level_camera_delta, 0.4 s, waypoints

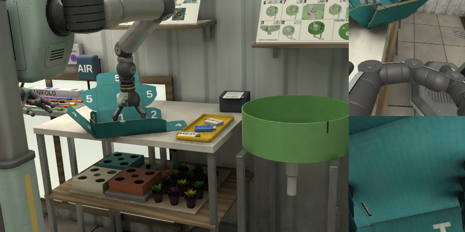R -207 533 1752, -1 100 0, -100 -1 4, 126, tips 0 -78 144, 23 74 147, 0 74 147, -23 74 147. L -571 449 1766, 79 48 -38, -43 -1 -90, 107, tips 0 51 149, 23 22 99, 0 -73 145, -23 -61 148. Base. Camera 1371, -2 28 96, 100 6 0

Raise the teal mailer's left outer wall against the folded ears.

R476505496500518499500t500503500i500500499m500500500r500499500 L500500501500500500500t500500500i500501500m500500500r500500500 B500500500
